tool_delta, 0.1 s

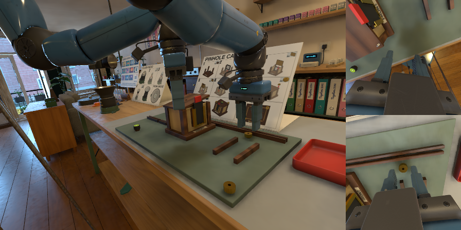R 198 186 457, 0 100 0, 63 0 -78, 32. L 3 96 441, 0 100 0, 3 0 -100, 43. Base. Camera 240, -3 28 96, 99 11 0

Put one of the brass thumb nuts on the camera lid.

R500499504 B500500500
